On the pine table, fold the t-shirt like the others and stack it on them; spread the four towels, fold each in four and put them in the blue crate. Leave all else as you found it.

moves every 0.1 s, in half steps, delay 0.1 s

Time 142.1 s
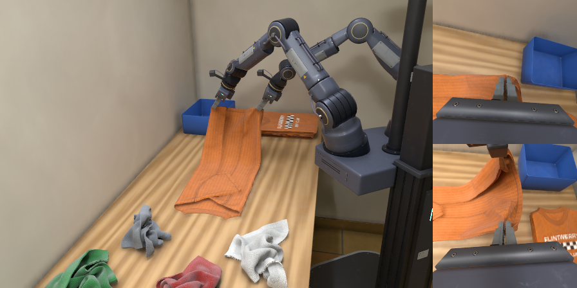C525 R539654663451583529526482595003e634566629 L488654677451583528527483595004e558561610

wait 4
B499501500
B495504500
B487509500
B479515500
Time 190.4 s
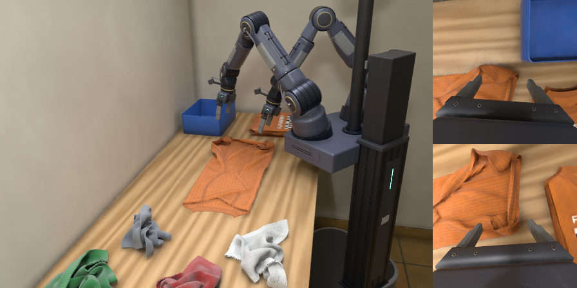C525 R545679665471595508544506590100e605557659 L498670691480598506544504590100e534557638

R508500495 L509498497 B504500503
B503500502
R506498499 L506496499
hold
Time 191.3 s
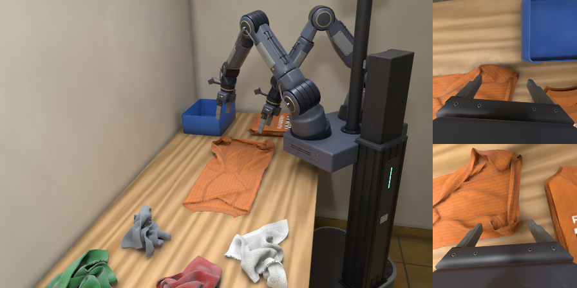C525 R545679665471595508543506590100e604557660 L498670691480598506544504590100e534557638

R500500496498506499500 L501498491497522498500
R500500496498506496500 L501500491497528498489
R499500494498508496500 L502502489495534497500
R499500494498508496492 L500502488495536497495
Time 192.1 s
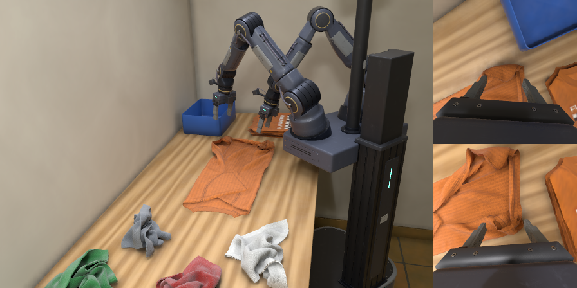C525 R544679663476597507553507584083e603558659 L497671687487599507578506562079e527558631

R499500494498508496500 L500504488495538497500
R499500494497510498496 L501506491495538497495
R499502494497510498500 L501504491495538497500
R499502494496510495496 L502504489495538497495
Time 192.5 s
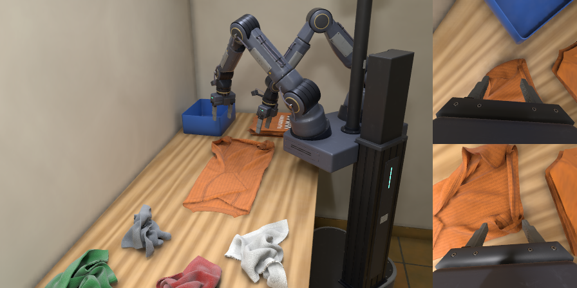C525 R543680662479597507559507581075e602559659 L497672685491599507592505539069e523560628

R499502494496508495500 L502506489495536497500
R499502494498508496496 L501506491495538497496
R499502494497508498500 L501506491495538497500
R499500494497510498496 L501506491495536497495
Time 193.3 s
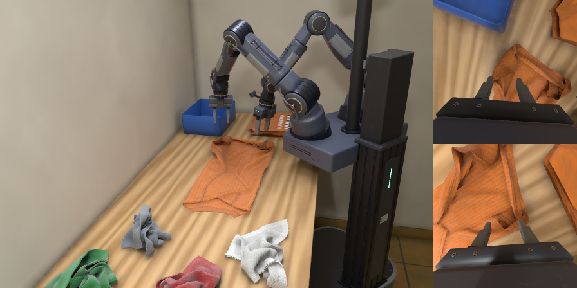C525 R542681660485599505569507572060e599562659 L496676682499600502599501485050e517565625

R499502497498510496500 L502506494498536499500
R500504496498510496496 L500508493499536502496
R499506494498510496500 L502510494499538502500
R500508496498510496497 L503512495500538500500
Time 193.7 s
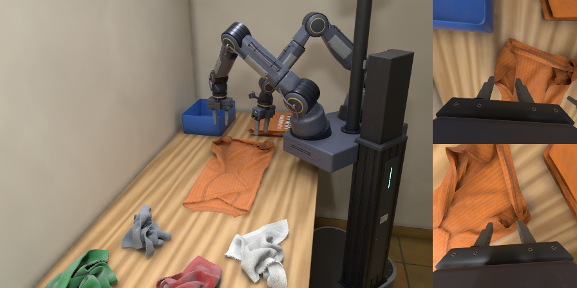C525 R541682659489599503575506566052e597563659 L496678680500600500590500457046e515567625

R500508496499510494500 L503512495500538500500
R500508496499510494496 L503510495500538500496
R500510496498510496500 L503512495500538500500
R500512496498510496496 L503514495500536500500
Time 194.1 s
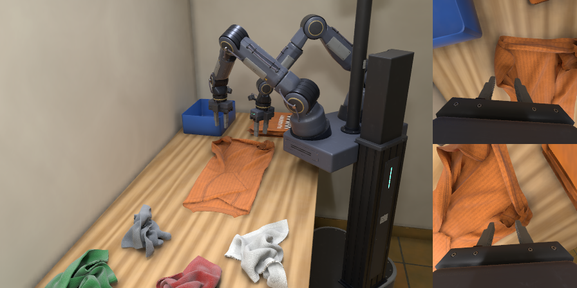C525 R540684658493600503579504561045e595566658 L496680679500600500575500434042e512569624

R500512496496510495500 L503516495500538500500
R500512496497510493496 L503516495500538500496
R500514496499510494500 L503516495500538500500
R500514496498510496500 L505516496500538500500
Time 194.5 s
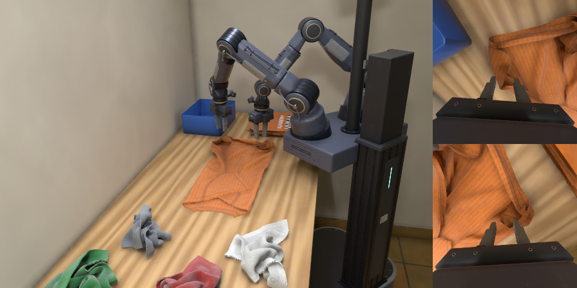C525 R540687658497600501583502555037e593569658 L496684679500600500557500418038e510572623

R500512496498510496500 L505514496500534500500
R501510498498508496497 L504512498500528500500
R501508498499506497500 L503508499502520501500
L503506499502514501497
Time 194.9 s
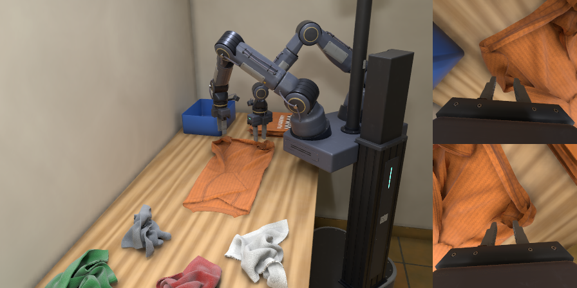C525 R540689657500600500587500550034e591571658 L496687678500600500537500407038e508574623

R501502498500502500500 L504502498500508500500
hold
hold
hold
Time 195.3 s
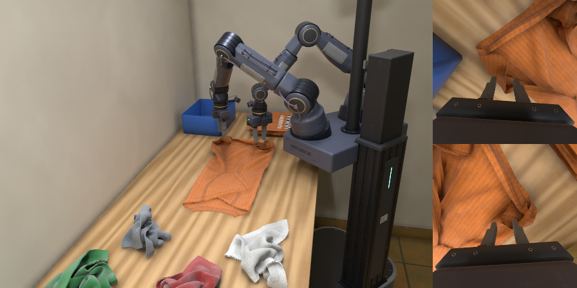C525 R540690657500600500587500549034e591572657 L497688678501600500533500406035e508574623

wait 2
R503502499 L502502501
R502508501 L502508501
R502514501 L502514501
R499516502 L502518501e491516503
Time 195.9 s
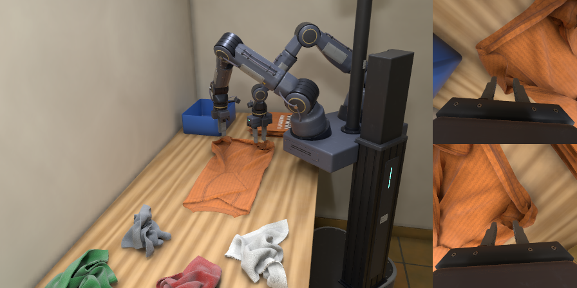C525 R539692657500600500587500549034e590573657 L496690678501600500533500406035e508575623

R500518500 L501520503e490518505
R499522502 L499522502e490518508
R499522502 L499522502e492518509
R499522502 L502522501
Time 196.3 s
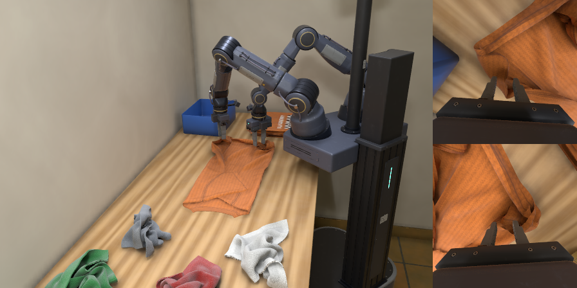C525 R539696657500600500587500549034e588576658 L496694679500600500533500406035e506579625

R500520500 L502520501
R500516500 L501516503
R502512501 L502512501
R502508501 L502508501
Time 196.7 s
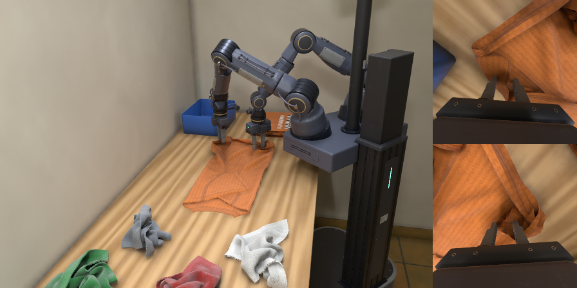C525 R538700658500600500587500549034e586579658 L496698679501600500533500406035e505582627

R502504501
L501500498
hold
hold
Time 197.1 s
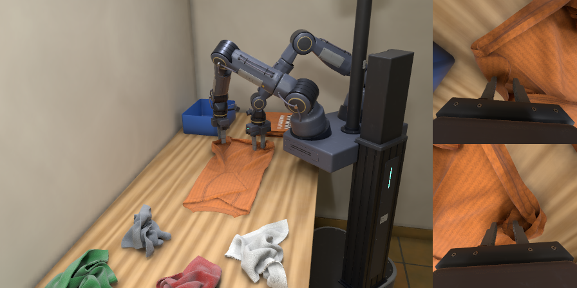C525 R538701658500600500587500549034e586579658 L496699679501600500533500406035e505582627

hold
R503498499500500500494 L502498501499500502495
hold
hold
hold
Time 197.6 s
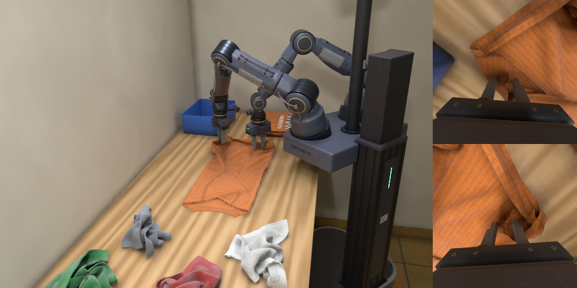C525 R538701658500600500587500549034e586579658 L496699679500600500533500406030e505582627

hold
hold
R502498501500500500495 L503498499500500500495
hold
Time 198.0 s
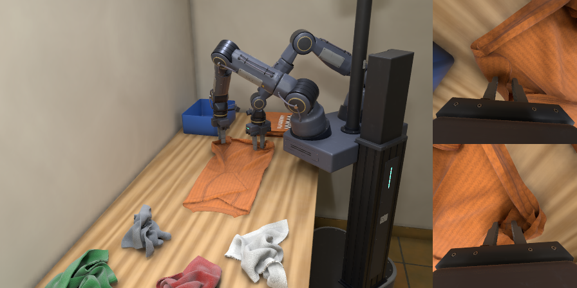C525 R538701658500600500587500549023e586579658 L496699679500600500533500406026e505582627

R504498500500500500495 L502498501502500501495
hold
R506500502500500500496 L501498503500500500494
L502498504
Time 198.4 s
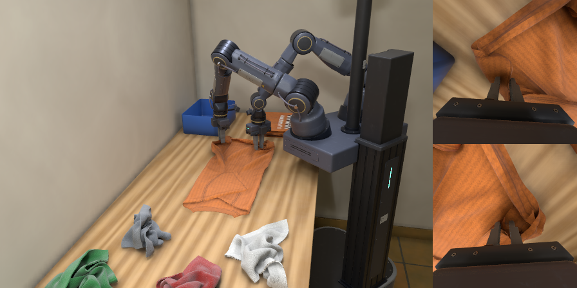C525 R539701658500600500587500549014e586579658 L495699679500600500533500406015e505582627

R506498502500500500495 L502498504500500500495
R506498502
R506498502501500503495 L502498501500500500495
R504498500500500500495 L501498503
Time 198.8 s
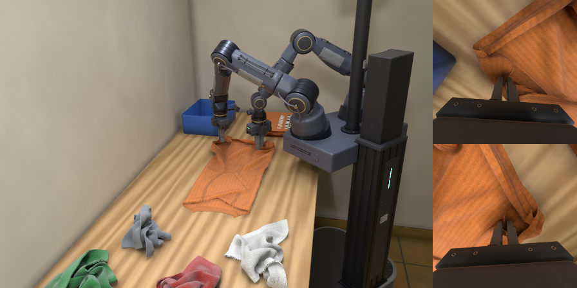C525 R539701658500600500587500549004e586579658 L495699680500600500533500406003e505582628

R504498500500500500500
R504500500 L501498503
R506500502
R504498500500500500490
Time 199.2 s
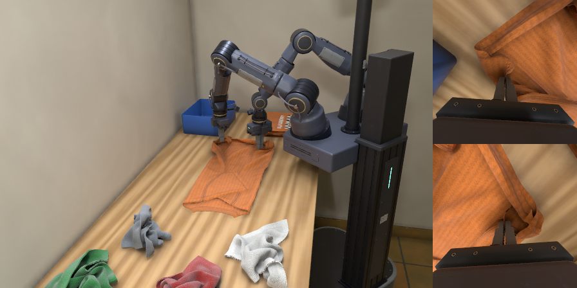C525 R540701659500600500587500549003e586579659 L495699681500600500533500406003e505583628

hold
hold
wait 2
R505488503500496500500 L503490499500494500500
R505478508500490500500 L501482498500488500500
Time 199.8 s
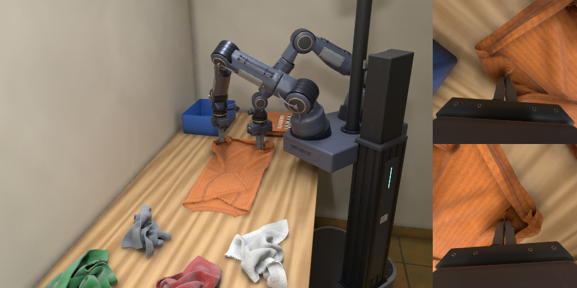C525 R540700659500600500587500550003e586578659 L495698681500600500534500406003e505583628

R507466512499484502500 L499472497500482500500
R509460515499480502500 L498466496500476500500
R511452519500476500500 L498462496502470501500
R511448524500474500500 L498458496500466500500
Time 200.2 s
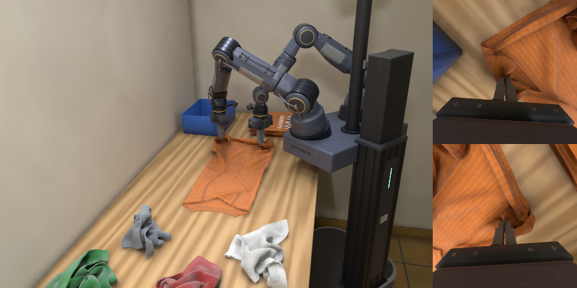C525 R541692662500600500579500561003e591572663 L494692680500600500549500413003e507578626

R513450528500472500500 L498458496500464500500
R513450532502470501500 L495456497500464500500
R516454534500468500500 L496456495500464500500
R515456536500468500500 L495456492500464500500
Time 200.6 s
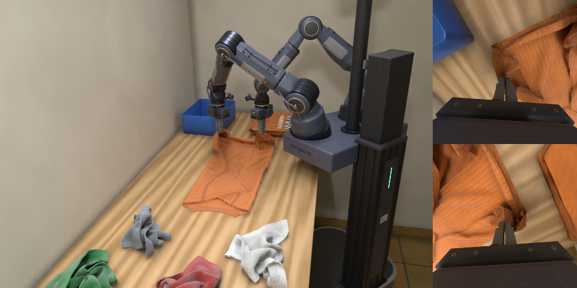C525 R544682668500600500565500576003e597565669 L493684679500600500569500428003e510572624

R516460541500468500500 L494458491499466502500
R518462542500468500500 L494462491499468502500
R519466545500468500500 L494464494500468500500
R517468547501468498500 L494464494500468500500
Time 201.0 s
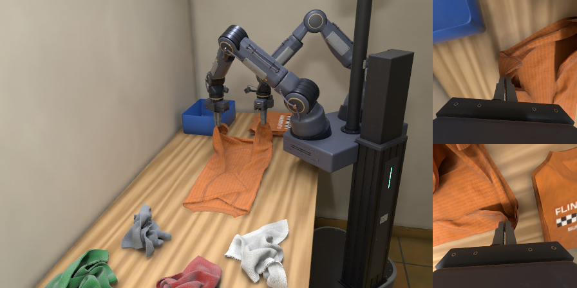C525 R547675677500600499546501589003e603561678 L491676678500600500585500447003e513567621

R515474543501472498500 L494470494500474500500
R514480537500478500500 L494474494500478500500
R510486528502484501500 L497482493500482500500
R509490520502488501500 L498486496500488500500
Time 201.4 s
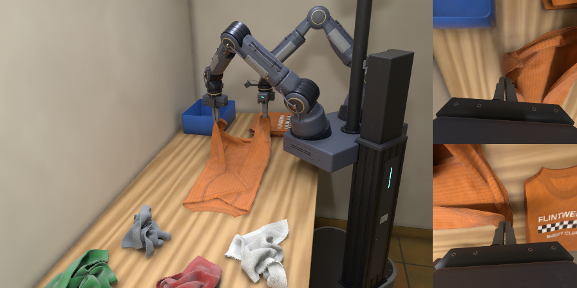C525 R549671685500600500530500595003e608559683 L490671677500600500592500462003e515564620

R505494510 L501492498500494500500
hold
hold
L503498499
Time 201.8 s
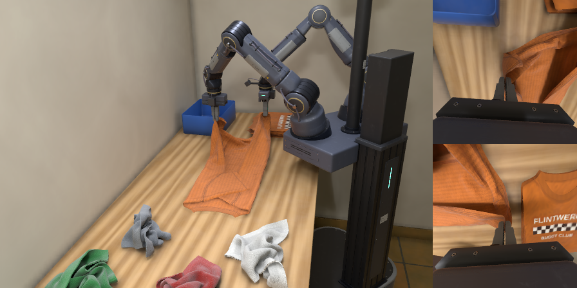C525 R550670687500600500528500596003e608559684 L490670677500600500593500464003e516564619

hold
hold
hold
hold
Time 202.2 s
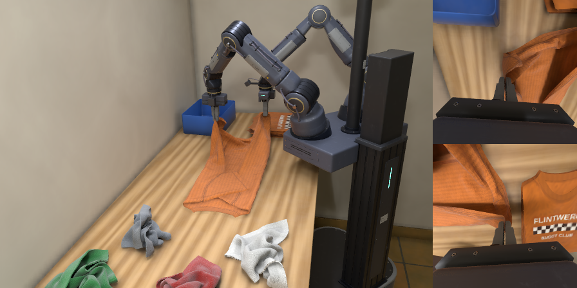C525 R550670686500600500528500596003e608559684 L490670677500600500593500464003e516564619

hold
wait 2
R513500499500496500500 L496500502500498500500
R523502498500494500500 L488504504500496500500
R534506498500490500500 L478510508500494500500
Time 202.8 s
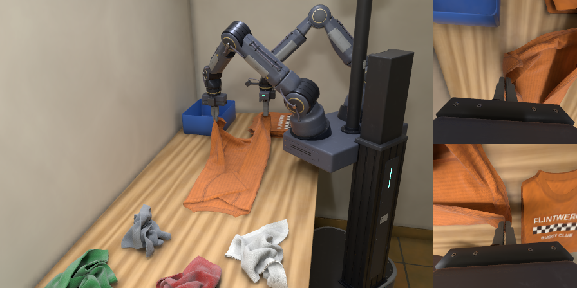C525 R552671686500600500526500597003e609558684 L488671677500600500594500465003e515565620

R540508497500488500500 L473516509500492500500
R547510497500486500500 L469522511500490500500
R550514496500486500500 L465526513499488502500
R549516498500484500500 L466530512499488502500
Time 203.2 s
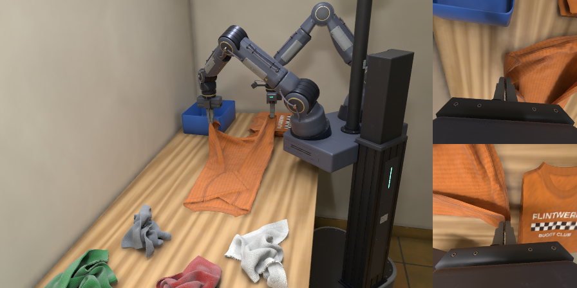C525 R560673686500600500517500599003e613556686 L482675680500600500596499472003e512570624

R549520498500482500500 L468534513502488501500
R544522498500484500500 L472538510502488501500
R540522497500486500500 L475540510502490501500
R537522498500488500500 L476542508499490502500
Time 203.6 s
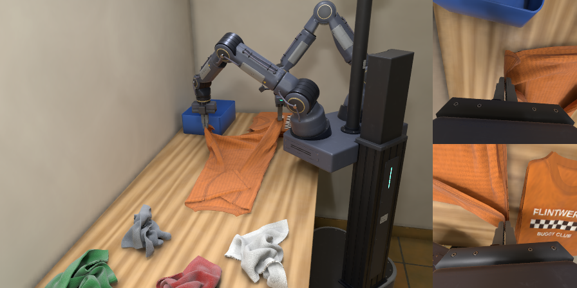C525 R569678685500600500506500600003e615555687 L475683682500600500598500479003e508577628

R533524497500488500500 L478544508499490502500
R527524498500490500500 L483544508500492500500
R525524497500490500500 L484546506502492501500
R522522500500490500500 L488542504502492501500
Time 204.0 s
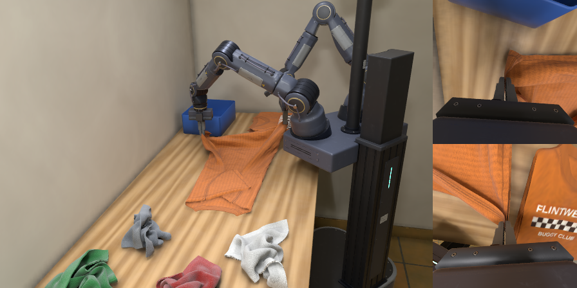C525 R574683685500600500498500600003e614556688 L471693684500600500599500486003e505586632

R517518499500492500500 L493536503502494501500
R512514500500494500500 L496526502500496500500
R508510498500496500500 L497518501499496502500
R506506499 L500508500
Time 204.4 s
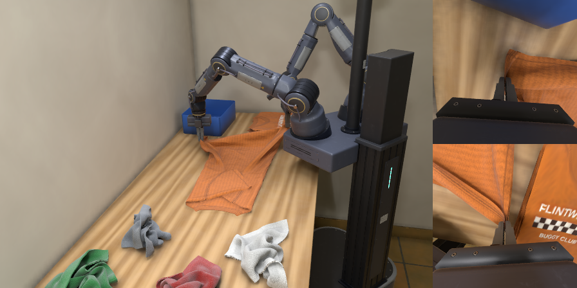C525 R576686685500600500493500600003e612558689 L469700684500600500599500489003e503591634

hold
hold
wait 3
L503498499500500500505
hold
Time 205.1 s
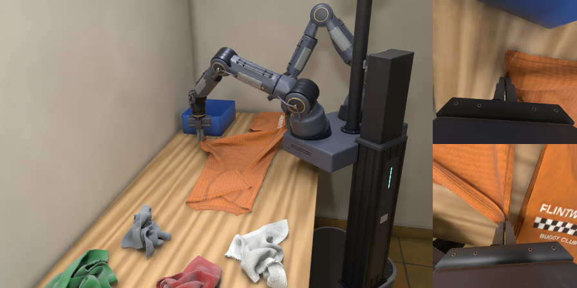C525 R576686685500600500493500600003e612558689 L469700684500600500599500490003e504591634

L503498499500500500510
hold
L503498499500500500509
hold
